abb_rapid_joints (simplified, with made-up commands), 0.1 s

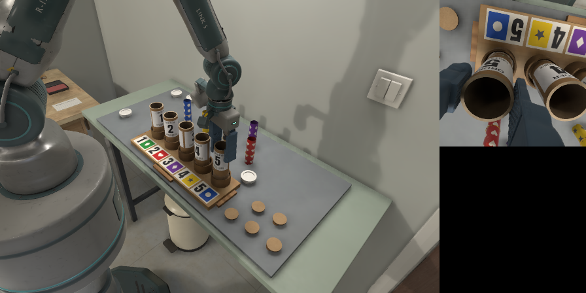R joints 2 31 124 2 26 -17, 469 -13 149, -2 2 -100, -22 98 2, 48. Torso joints 326. Base. Camera 191 -571 667, 35 69 -63, 90 -43 3
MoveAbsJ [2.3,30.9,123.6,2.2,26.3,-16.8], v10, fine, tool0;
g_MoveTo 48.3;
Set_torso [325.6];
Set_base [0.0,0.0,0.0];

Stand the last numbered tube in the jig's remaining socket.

MoveAbsJ [2.3,32.7,123.7,2.3,24.2,-16.9], v100, fine, tool0;
g_MoveTo 43.9;
Set_base [-0.1,0.2,0.0];
